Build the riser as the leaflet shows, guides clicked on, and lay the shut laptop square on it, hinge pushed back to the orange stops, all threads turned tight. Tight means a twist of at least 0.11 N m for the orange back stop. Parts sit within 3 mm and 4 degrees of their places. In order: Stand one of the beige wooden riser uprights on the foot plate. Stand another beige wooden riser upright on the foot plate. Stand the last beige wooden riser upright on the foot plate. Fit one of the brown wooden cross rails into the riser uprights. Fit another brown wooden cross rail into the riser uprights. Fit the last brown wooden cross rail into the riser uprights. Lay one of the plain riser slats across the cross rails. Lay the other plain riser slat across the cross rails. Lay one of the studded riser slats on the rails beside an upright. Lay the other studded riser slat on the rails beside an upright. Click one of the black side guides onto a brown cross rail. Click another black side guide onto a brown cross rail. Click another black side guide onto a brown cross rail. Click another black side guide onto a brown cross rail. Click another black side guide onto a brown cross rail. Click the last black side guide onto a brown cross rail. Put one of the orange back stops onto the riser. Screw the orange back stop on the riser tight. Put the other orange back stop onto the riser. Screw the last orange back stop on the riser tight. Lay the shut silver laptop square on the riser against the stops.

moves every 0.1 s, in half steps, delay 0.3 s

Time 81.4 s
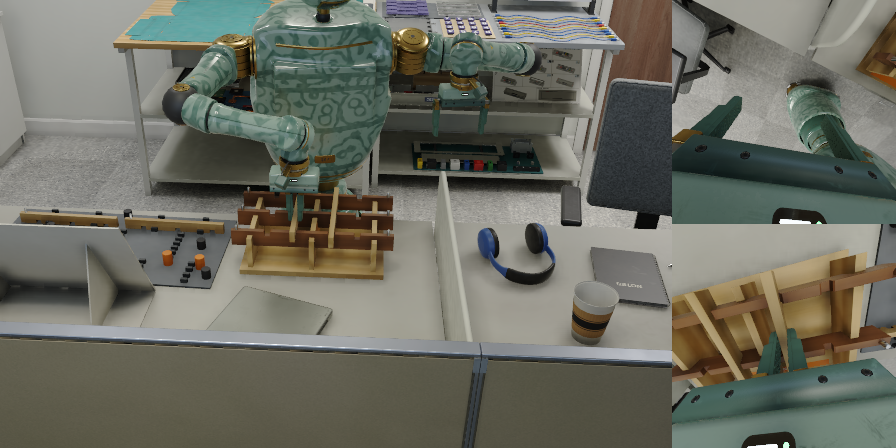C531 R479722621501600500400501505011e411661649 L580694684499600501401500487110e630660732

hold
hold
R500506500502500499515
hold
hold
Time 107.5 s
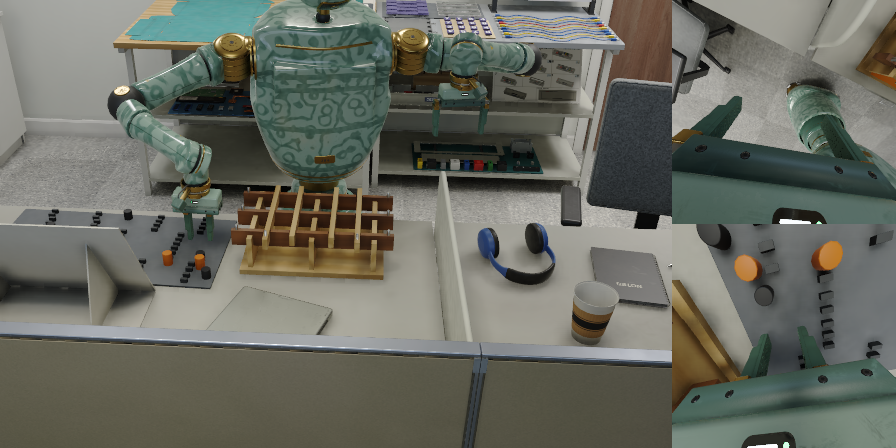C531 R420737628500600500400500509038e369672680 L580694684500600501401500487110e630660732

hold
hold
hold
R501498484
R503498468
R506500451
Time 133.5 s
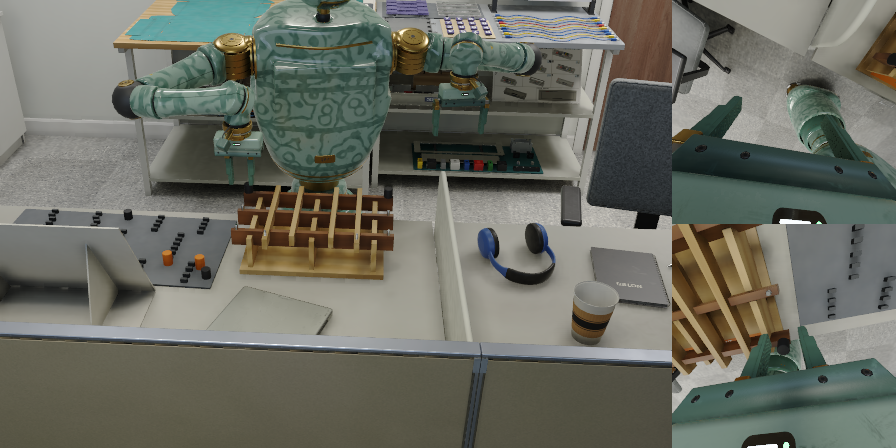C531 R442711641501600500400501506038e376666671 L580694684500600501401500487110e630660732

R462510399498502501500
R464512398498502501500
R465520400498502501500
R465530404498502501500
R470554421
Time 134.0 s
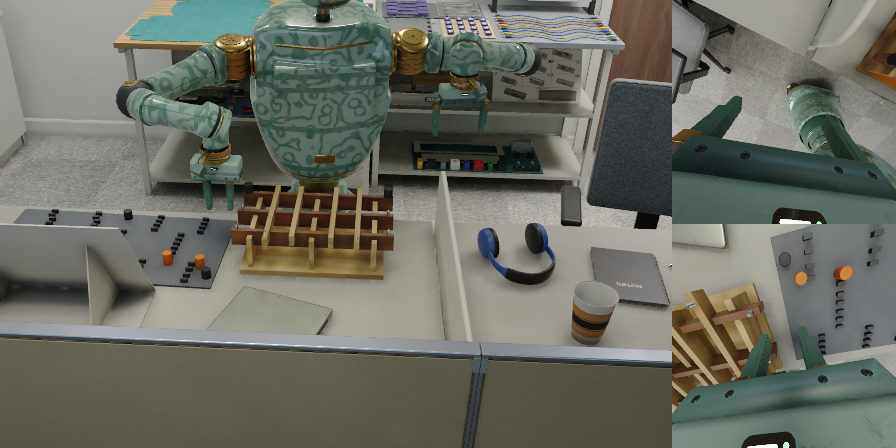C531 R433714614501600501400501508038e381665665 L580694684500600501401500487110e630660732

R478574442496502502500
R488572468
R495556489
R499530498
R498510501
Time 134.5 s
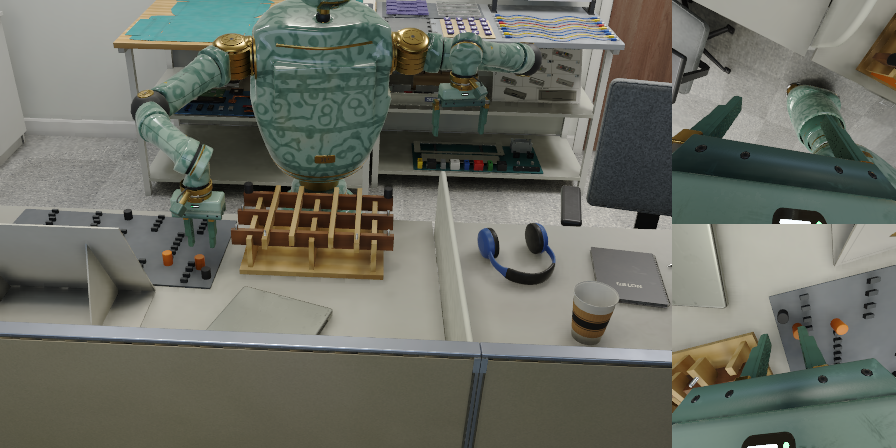C531 R426728596500600501400500509038e391670659 L580694684500600501401500487110e630660732

hold
hold
R505524506
R509548509500498500500
R506554508
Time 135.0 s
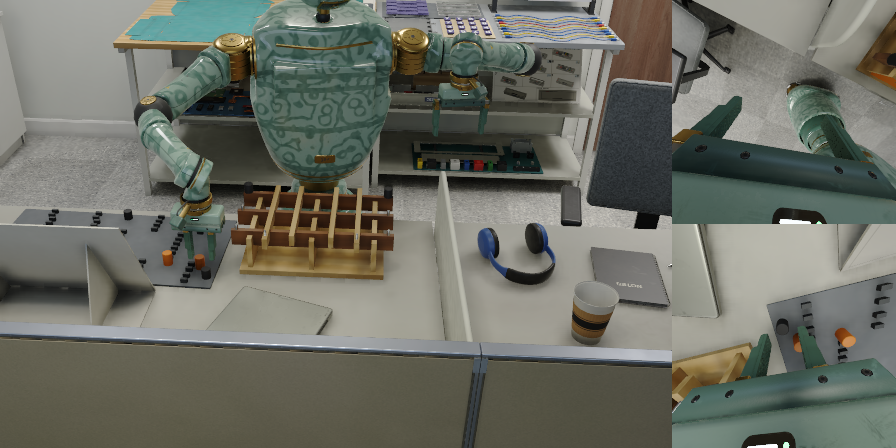C531 R426732596500600500400500509038e391672660 L580694684499600501401500487110e630660732

R503546505
R502528504
hold
hold
hold
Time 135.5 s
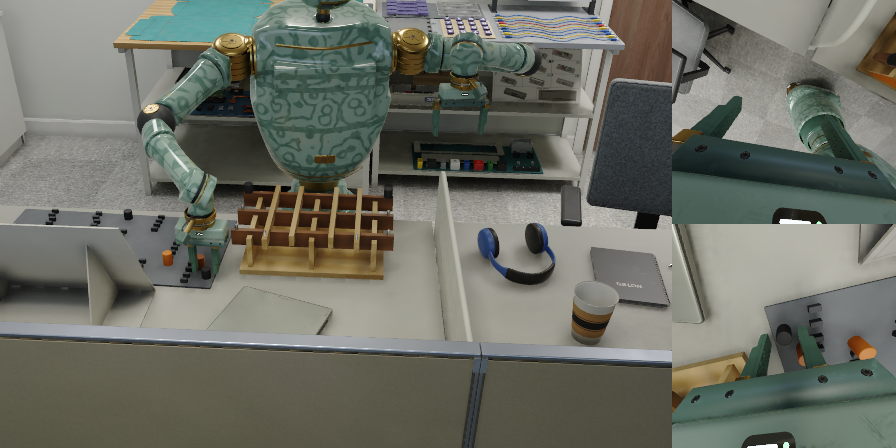C531 R428744597500600500400500508038e392678660 L580694684499600501401500487110e630660732

R498498501500500500462
hold
hold
hold
R501486502
R501462502
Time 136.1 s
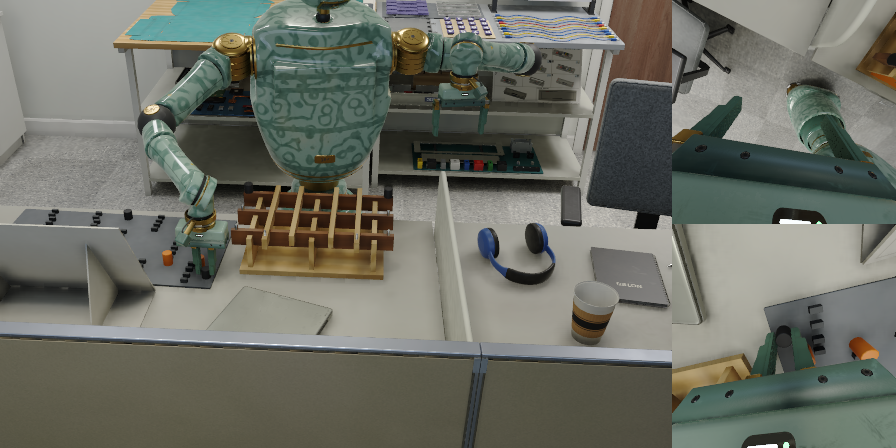C531 R427744597500600500400500508021e392678660 L580694684499600501401500487110e630660732

R507436515
R518418534
R530418555
R539430575502498499500
R544440586
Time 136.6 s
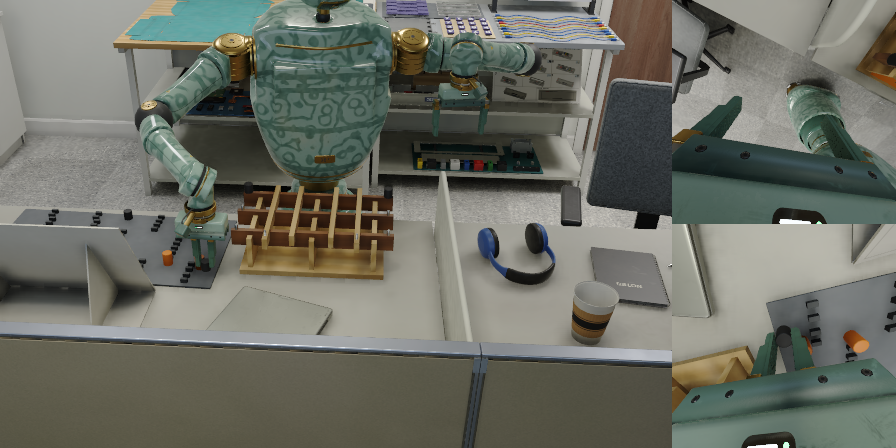C531 R428734599500600500400500508021e388672661 L580694684499600501401500487110e630660732

R545444587502496499500
R546444587
R546444585502498499500
R538464573
R525496550
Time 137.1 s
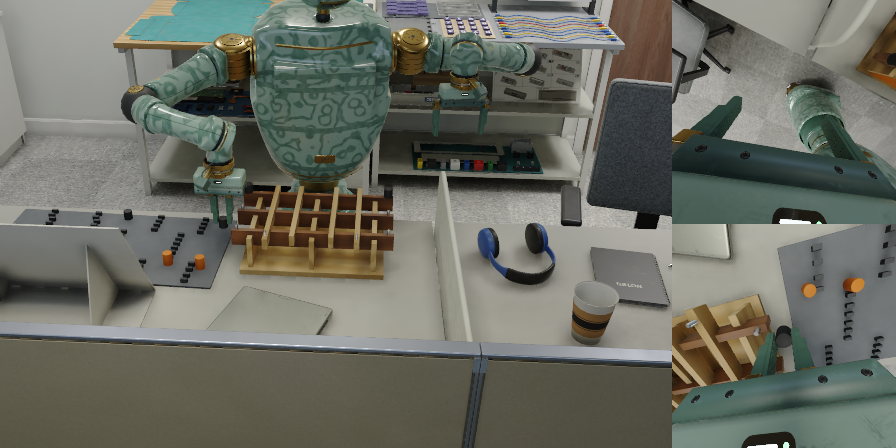C531 R439717619500600499400500506021e382666665 L580694684499600501401500487110e630660732

R515514528504498498500
hold
R502502504
hold
hold
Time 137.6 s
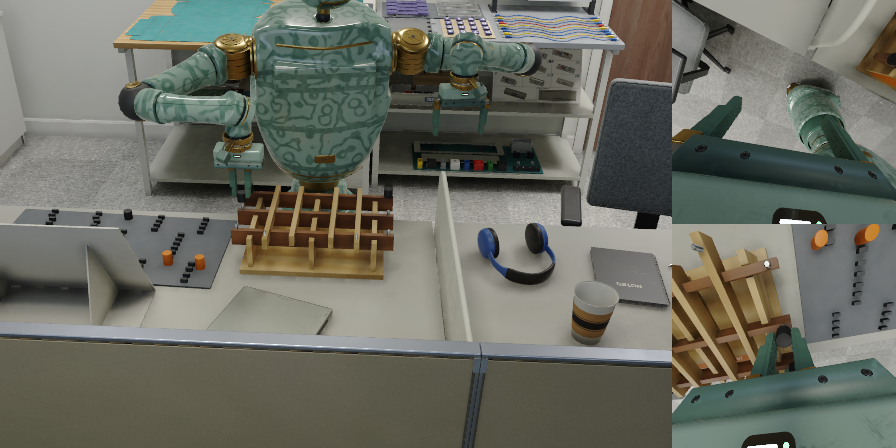C531 R446712633501600500400501505021e381666666 L580694684499600501401500487110e630660732

hold
R498506501
R496514502500502500500
R498516501
R500510500
R501508502
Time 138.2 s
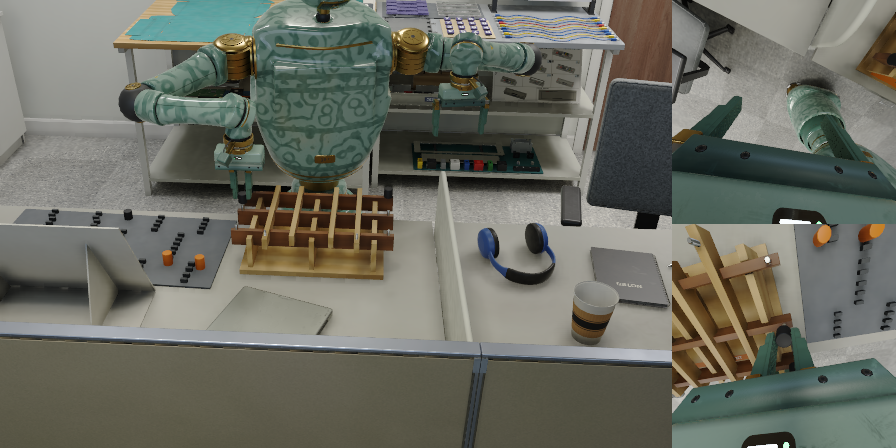C531 R446714633501600500400501505021e381667666 L580694684499600501401500487110e630660732

R499508503
R498510501
R500510500
R500512500
R500510500
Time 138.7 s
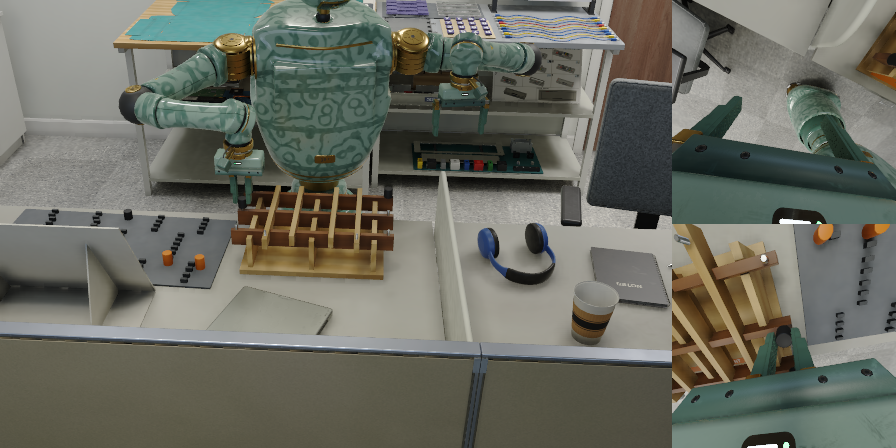C531 R446717633501600500400501506021e381669666 L580694684499600501401500487110e630660732

R501506502
hold
hold
R499510503
R499512503
R498516501500500500500
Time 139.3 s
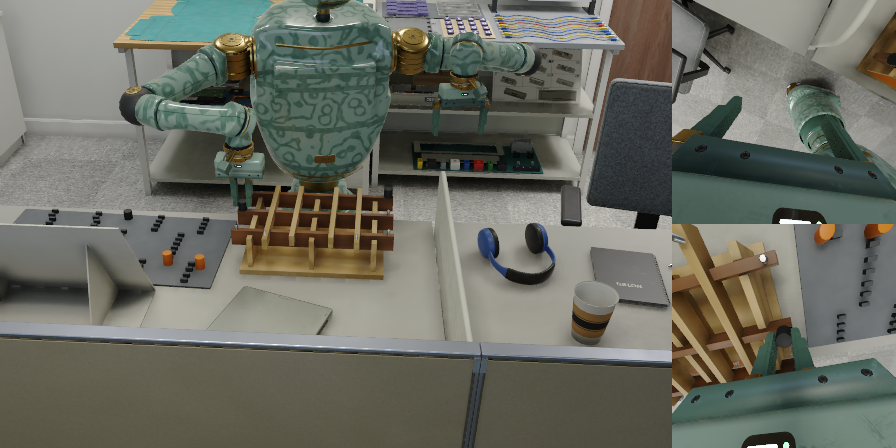C531 R446718633501600500400501506021e381669666 L580694684499600501401500487110e630660732

R498518501
R500518500
R500516500
R501510502
R501502502
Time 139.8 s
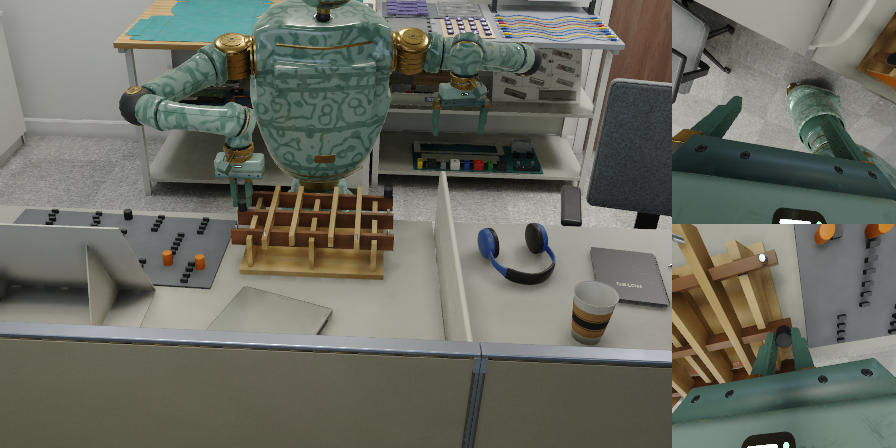C531 R446719633501600499400501506021e381670667 L580694685499600501401500487110e630660732

R498496501
R498490501
R501488502
hold
hold
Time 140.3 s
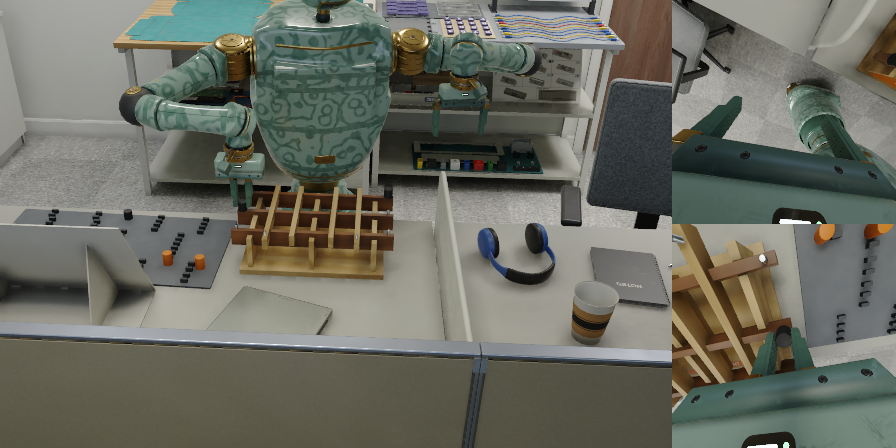C531 R446718633500600500400500506021e381669666 L580694684499600501401500487110e630660732

hold
R500504500
R500510500
hold
hold
hold
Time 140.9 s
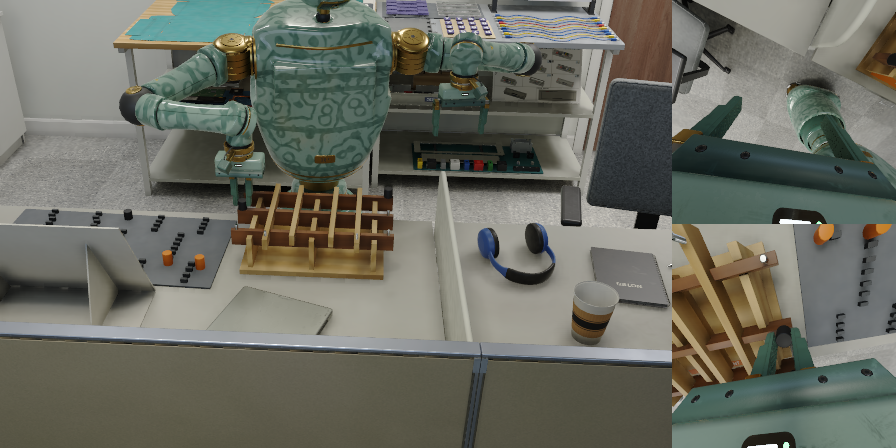C531 R446719633501600500400501506021e381669666 L580694684499600501401500487110e630660732

hold
R499502503500500500517
hold
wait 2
R498486501
R498462501
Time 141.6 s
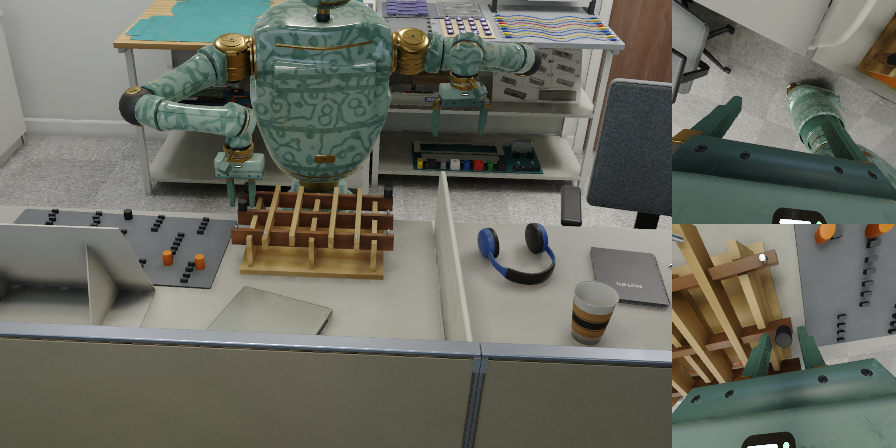C531 R446719633501600500400501506038e381670667 L580694684499600501401500487110e630660732

R476458509500496500500
R440478523500492500500
R410504535500488500500
R400520537500488500500
R401524539503488501500
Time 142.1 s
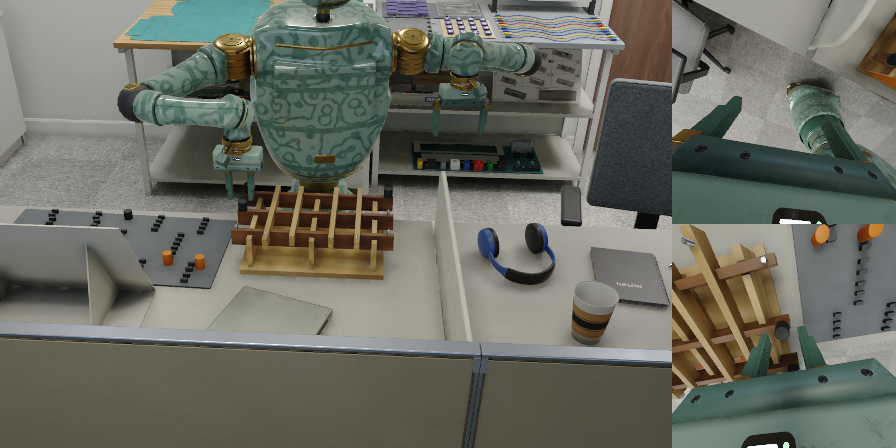C531 R442713634501600500400501504038e376666671 L580694684499600501401499487110e630660732

R401524539503486501500
R401526539500486500500
R400526537500488500500
R400526537501488502500
R400526537501488502500
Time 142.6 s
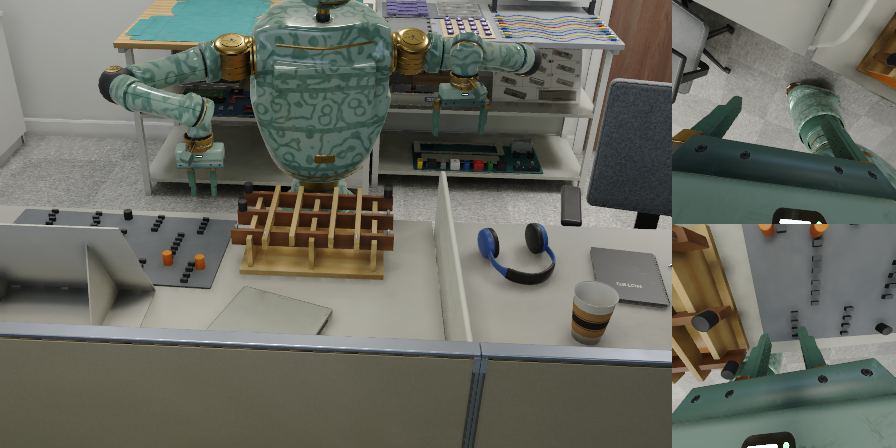C531 R416718644501600500400501492038e360662695 L580694684499600501401499487110e630660733

R401526539500488500500
R401526539500488500500
R400526537500488500500
R402524536500488500500
R416522532501488502500
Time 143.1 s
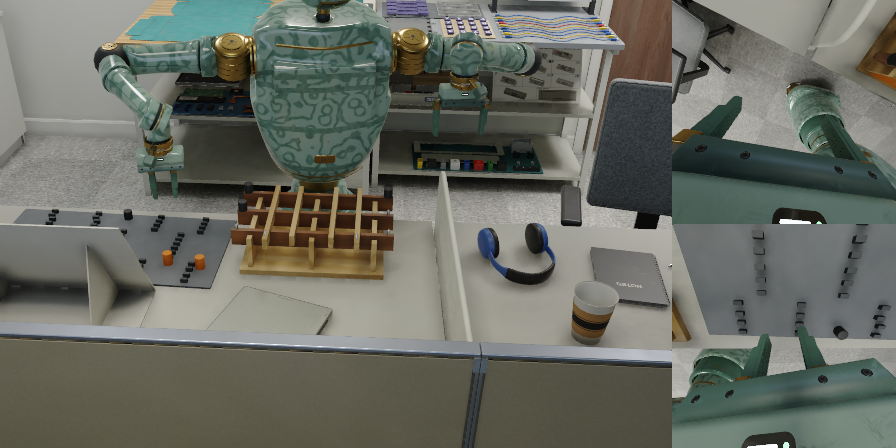C531 R389726654501600500402501480038e354654718 L580694684499600501401500487110e630660732

R437516525501492502500
R460510514500496500500
R483504506
hold
hold
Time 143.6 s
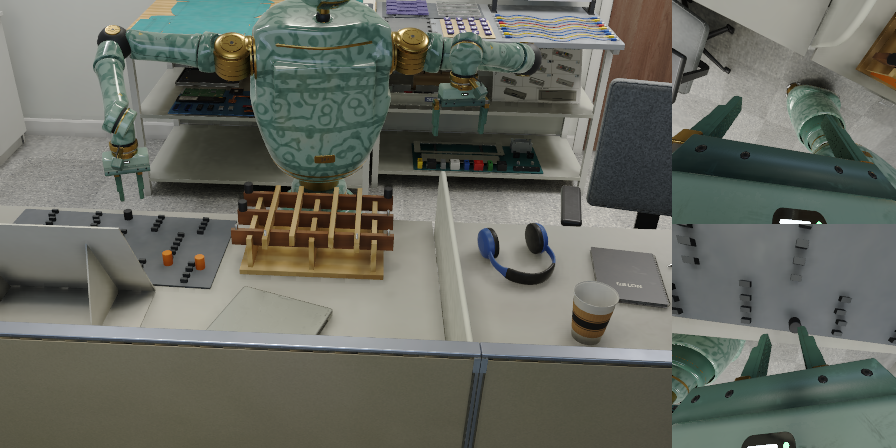C531 R368732662500600501404501471038e354649728 L580694684499600501401500487110e630660732

R496524502
R492548502e498516490
R494554501498498501500
R498546501
R499526503
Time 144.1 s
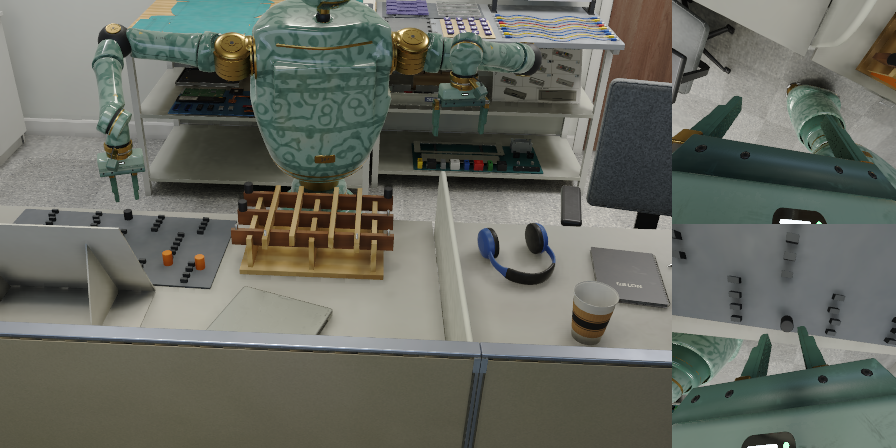C531 R366737662501600501404501470038e354650726 L580694684499600501401500487110e630660732

hold
R500500500
hold
R500500500500500500462
hold
hold
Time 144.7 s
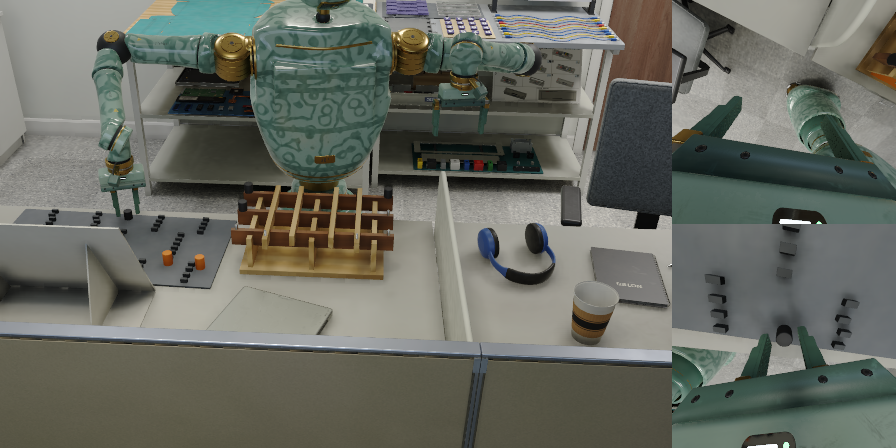C531 R365744662500600500405500470038e354652724 L580694684500600501401500487110e630660732

hold
R500494500
R502472499
R511450495
R538444478
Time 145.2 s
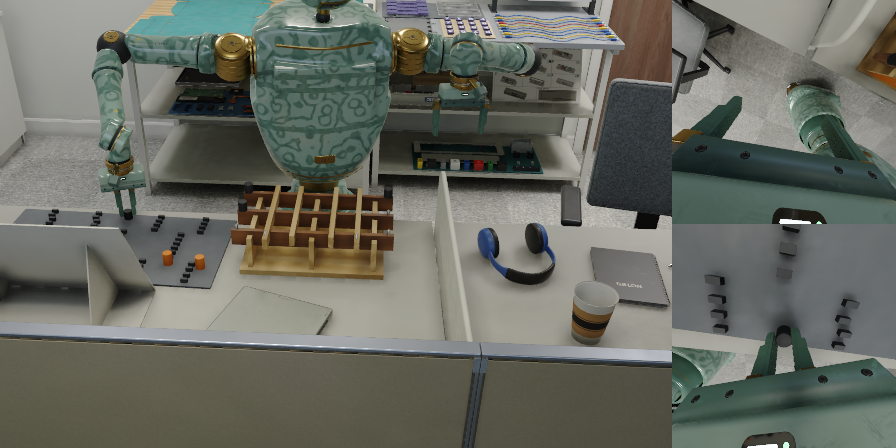C531 R365743662500600500405500470020e354652724 L580694684500600501401500487110e630660732

R564450457
R582460444
R588466442502498499500
R590468441
R590468441
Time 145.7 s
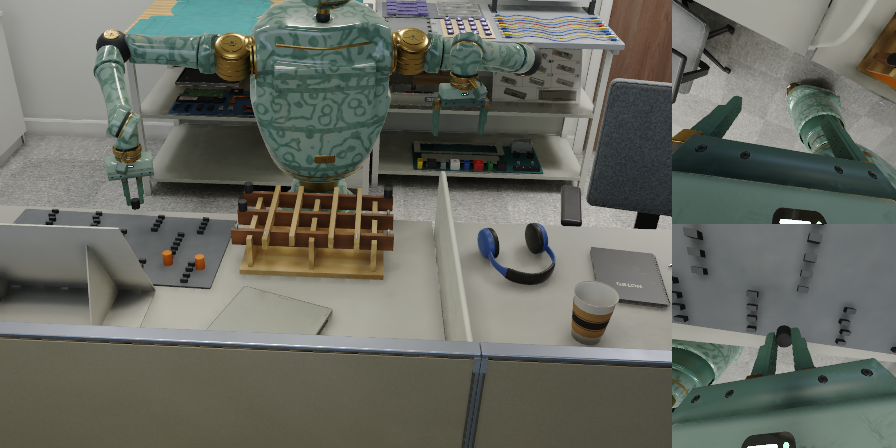C531 R377731654500600500405500470020e354653720 L580694684500600501401500487110e630660732

R591470440
R591470440500498500500
R590468443e537522408
R590468441
R590468441497498499500
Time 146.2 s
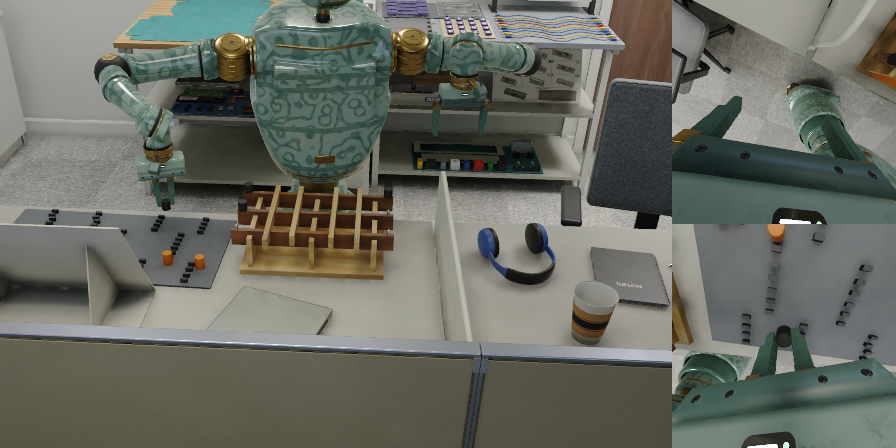C531 R402722638500600501405501468020e359663697 L580694684500600501401500487110e630660732

R590470441
R590468441
R590468443
R590470443498498501500
R585474445
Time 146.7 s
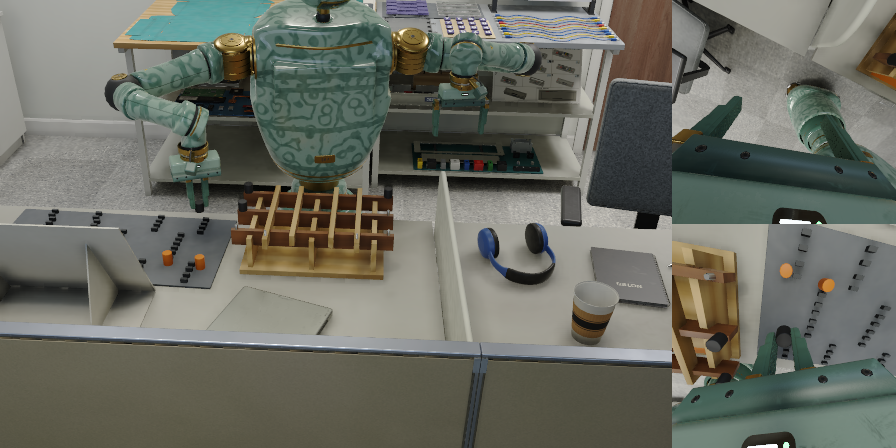C531 R426714623501600500405501467020e373665673 L580694684500600501401500487110e630660732

R561496461
R534520478
R514522491
hold
hold
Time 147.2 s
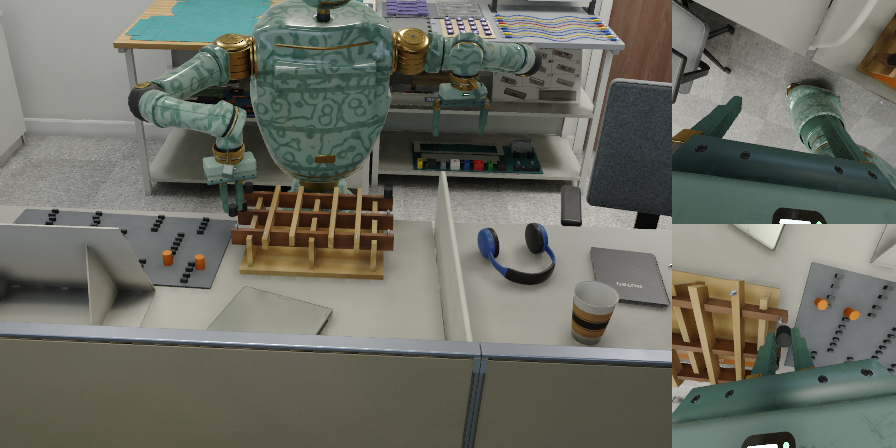C531 R445712611500600500406500467020e390665659 L580694684500600501401500487110e630660732

R498498501
hold
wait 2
R498498501
hold
hold
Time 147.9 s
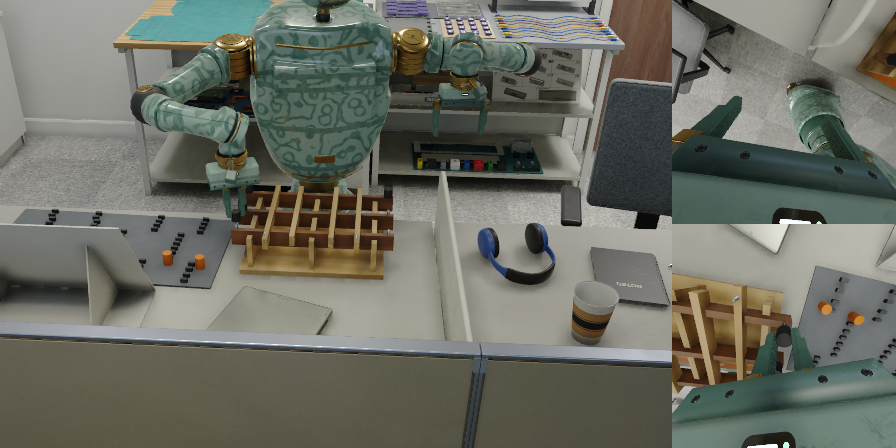C531 R445712611501600500406500467020e390665659 L580694684499600501401500487110e630660732

hold
R501508502
R501514502
R501514502
R499510503
R499508503
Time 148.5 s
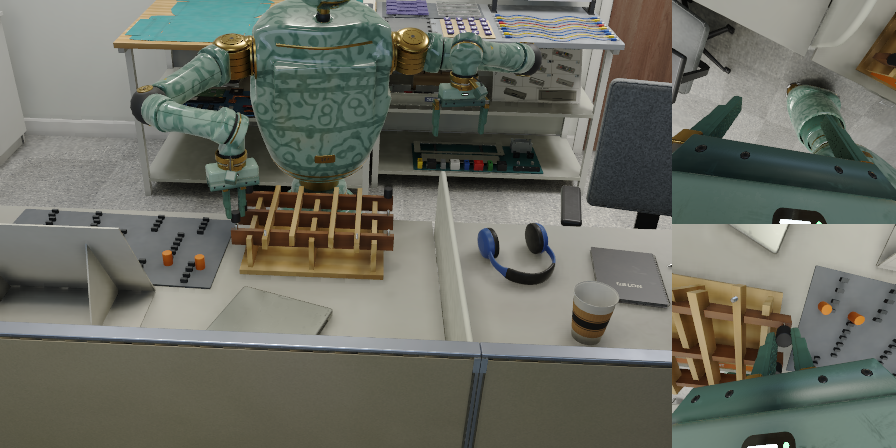C531 R445714611501600500406500467020e390666659 L580694684499600501401500487110e630660732

R501508502
R501510502
R499514503
R498512501
R499510503
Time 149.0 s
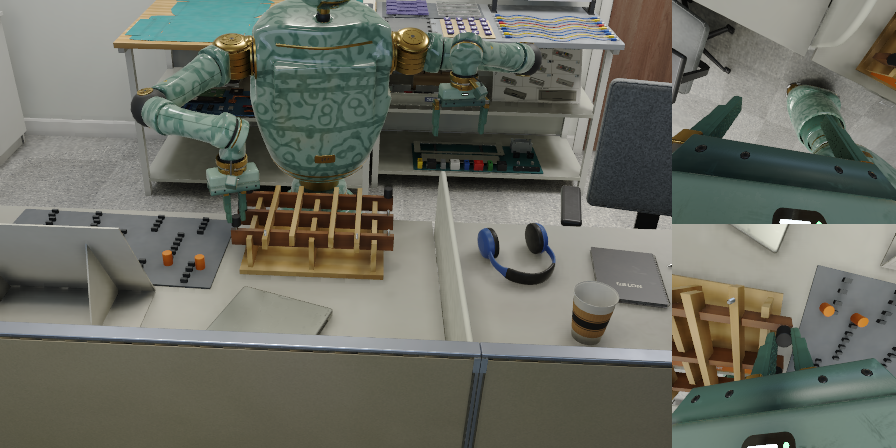C531 R445716611501600500406500467020e390668659 L580694684499600501401500487110e630660732

R501506502
hold
hold
R499510503
R499514503
R499520503
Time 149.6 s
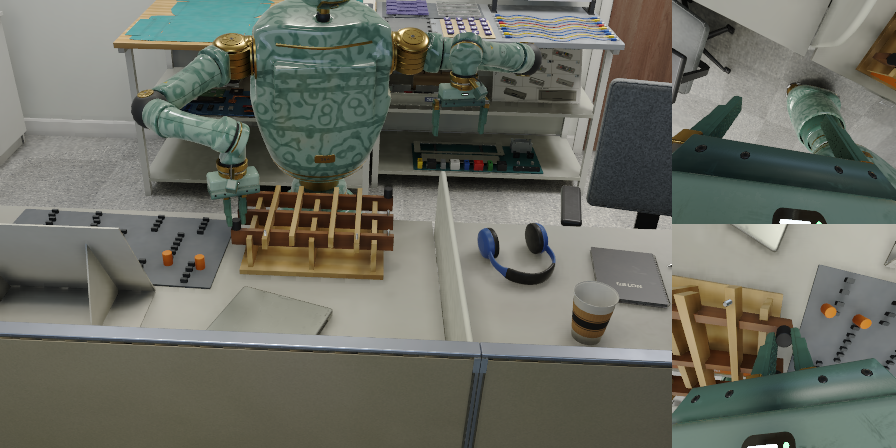C531 R445718611501600499406500467020e390669659 L580694684499600501401500487110e630660732

R499524503
hold
R501520502
R501512502
R501502502
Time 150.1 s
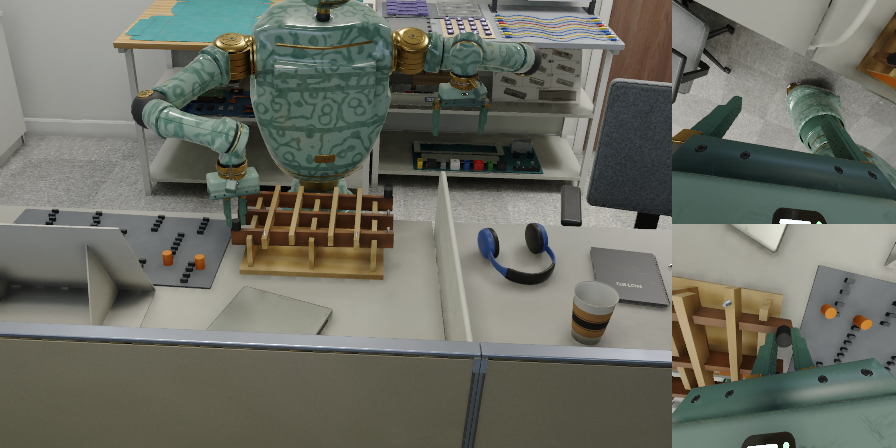C531 R445719611501600499406500467020e390669660 L580694685499600501401500487110e630660732

R501494502
R499488503
R499488503
hold
hold
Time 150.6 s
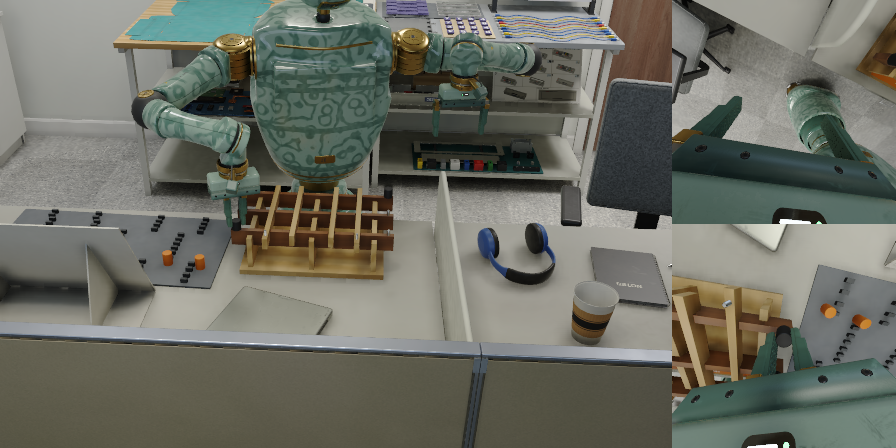C531 R445718611500600500406500467020e390668659 L580694684499600501401500487110e630660732

R501502502
R501508502
R499508503
hold
hold
R499500503500500500518
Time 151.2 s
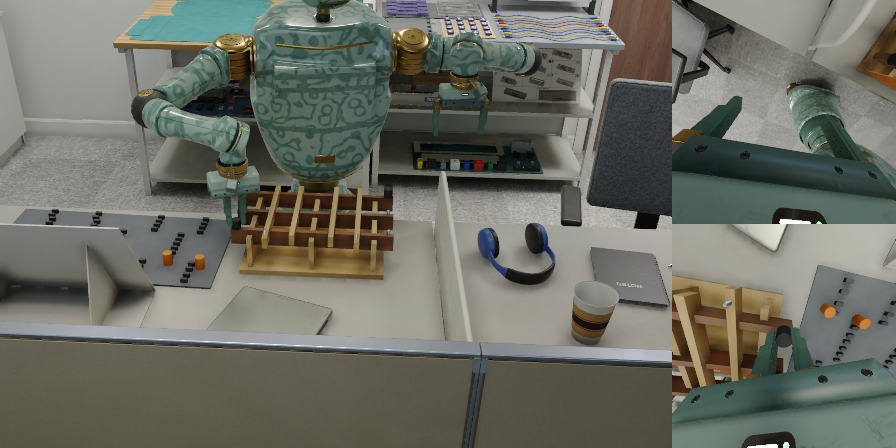C531 R445718611501600499406500467020e390669660 L580694684499600501401500487110e630660732

hold
hold
R500500500
R500486500
R497460503
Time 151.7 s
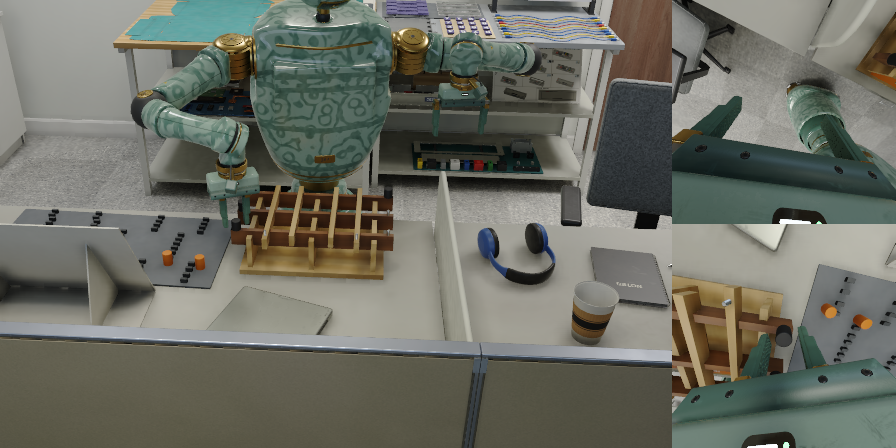C531 R445719611501600499406501467038e390669660 L580694684499600501401500487110e630660732

R474450516
R440462537
R413478551
R402488556
R401496559
R401498559503500501500
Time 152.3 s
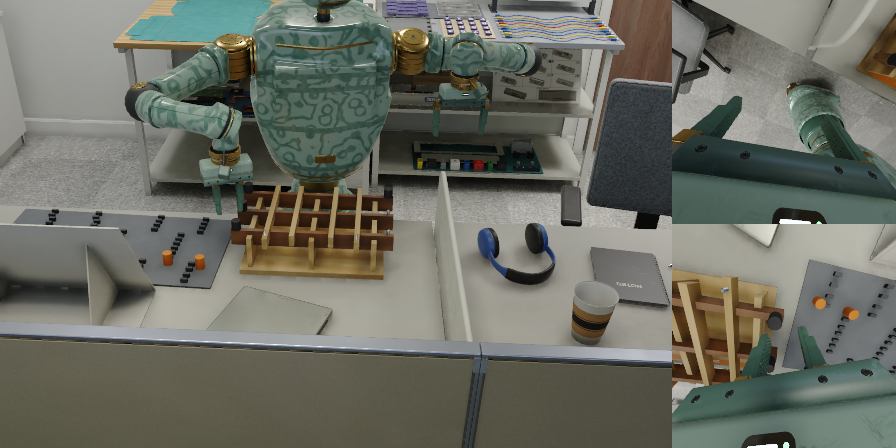C531 R436710616501600499406500467038e380664667 L580694684499600501401499487110e630660732

R400498561
R400496559
R400496559502498499500
R401498559
R401498559
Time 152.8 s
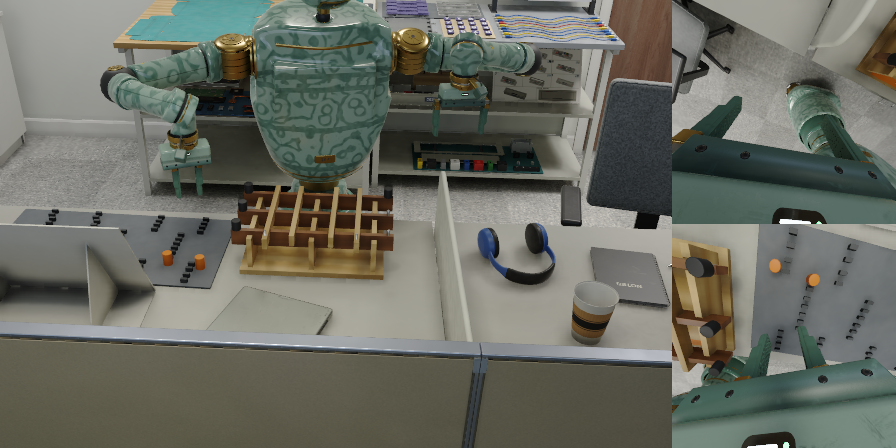C531 R410709631501600499406500467038e362660690 L580694684499600501401499487110e630660733

R401496559
R401496559
R401496559
R403496558e498484578
R403496558e502488576
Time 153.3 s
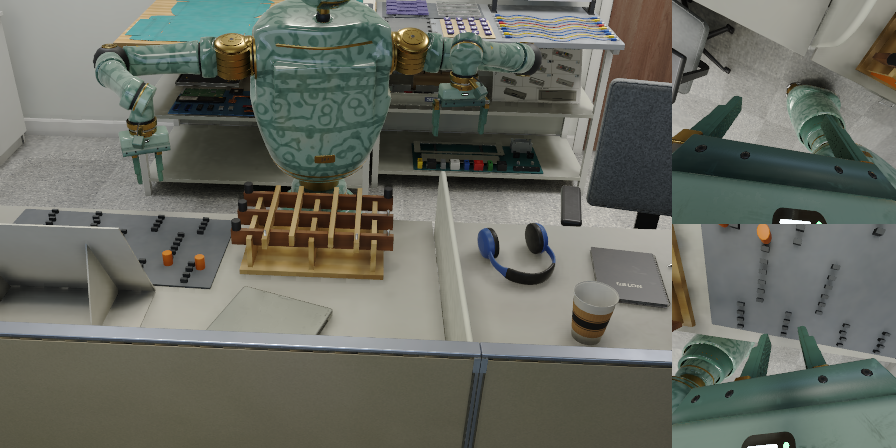C531 R383708646501600499406501466038e354654716 L580694684499600501401500487110e630660733

R415496550
R432496540
R458498524
R483500510
R496500502
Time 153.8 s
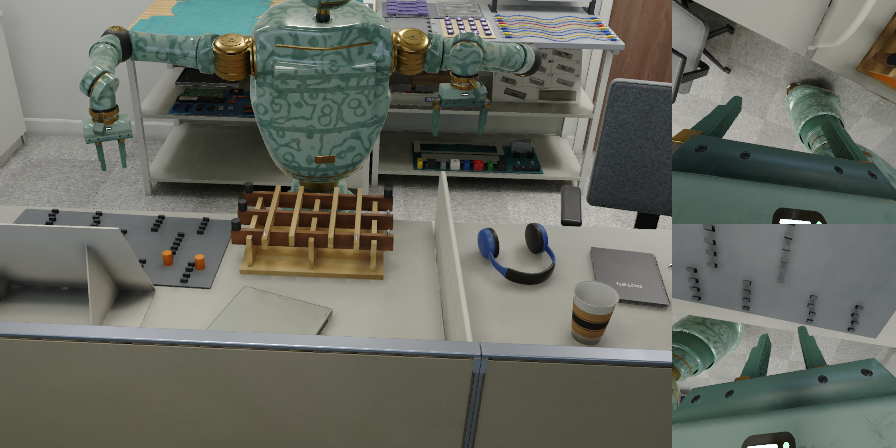C531 R357707661501600500406501466038e355650734 L580694684499600501401500487110e630660732

hold
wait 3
R502500499
hold
hold
hold
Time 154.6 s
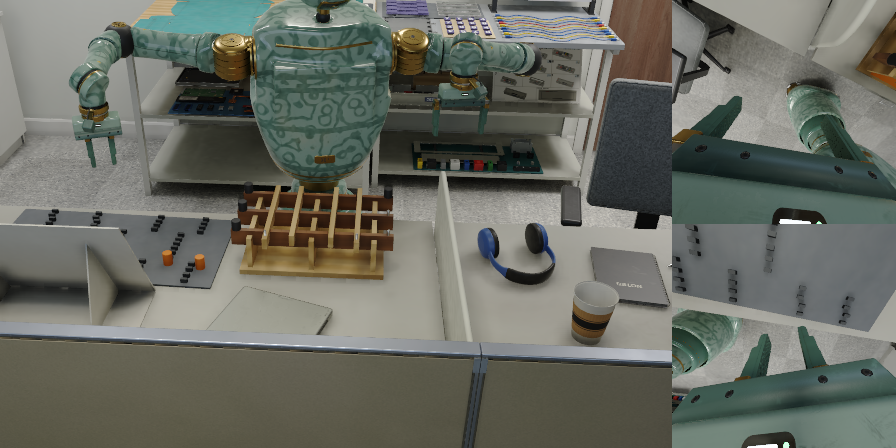C531 R355707662501600500406500466038e355650735 L580694684499600501401500487110e630660732

B501497504
B504487516
B509473531
B514460546
B518451557
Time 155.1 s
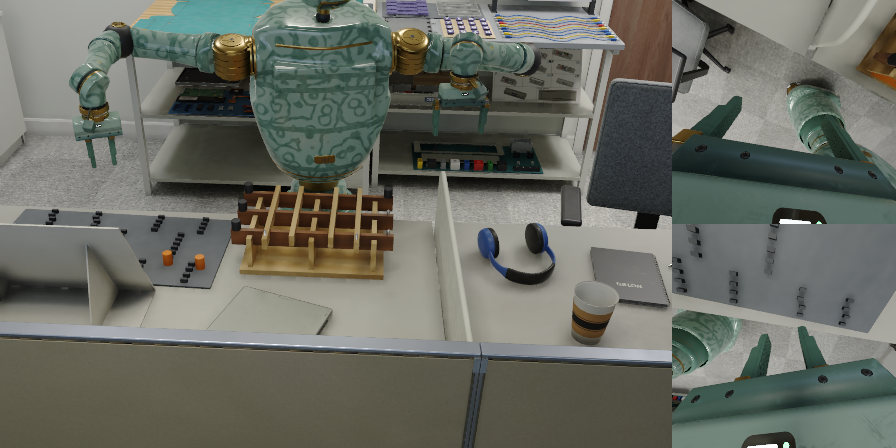C531 R356707659500600500407500464038e353650732 L580694686499600501401499485110e628660734

B520446563
B520446564
B519449560
B516456550
B511467537
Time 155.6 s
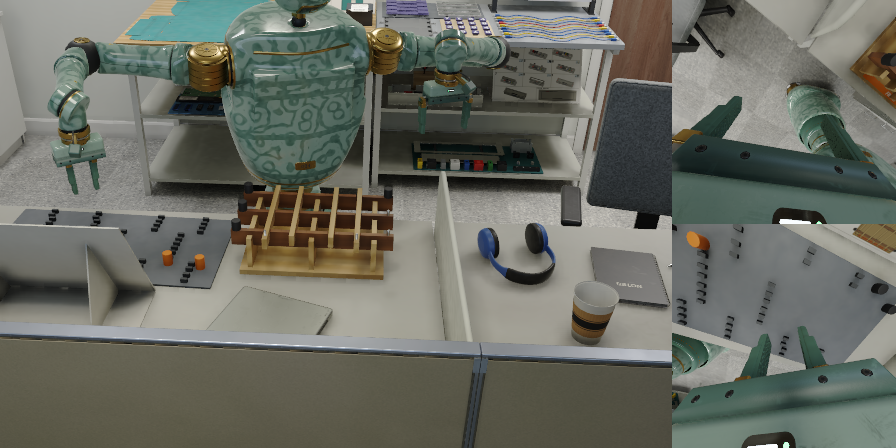C531 R355708615501600500417501444038e338650691 L567694692499600501407500463110e607660750

B506482521
hold
hold
hold
hold
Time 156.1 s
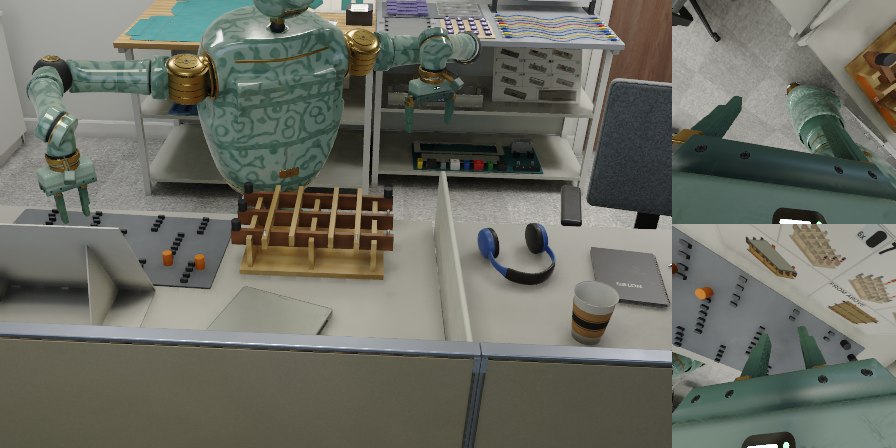C531 R358708598501600500423501436038e333650666 L562694694499600501411500454110e593660756

hold
R501498502
hold
hold
hold
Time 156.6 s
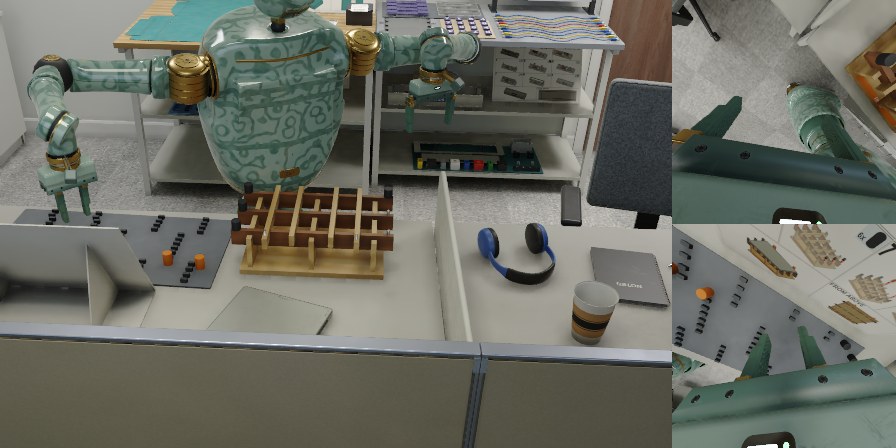C531 R358707598501600500423500436038e333650667 L562694694499600501411500454110e593660756

R480506505
R456514509
R432524514
R416530519
R410532519
R407532518e497508521
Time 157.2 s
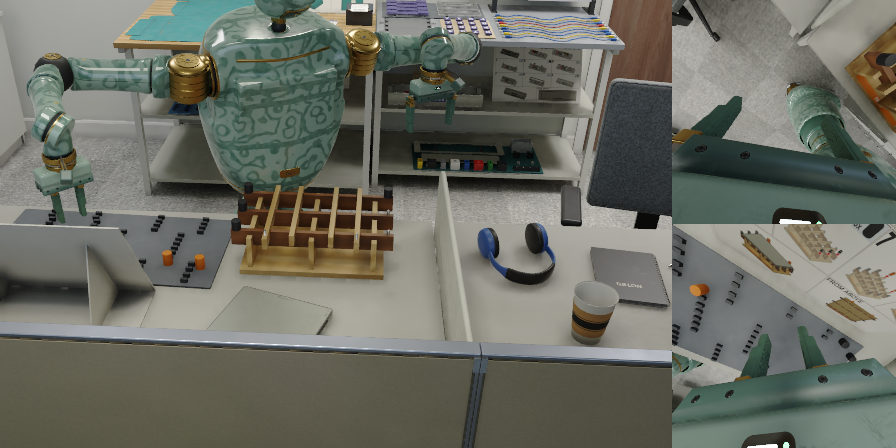C531 R352710599501600500423501436038e332649670 L562694694499600501411500455110e593660756

R405532519
R407532518
R407532518
R407532518
R407532518
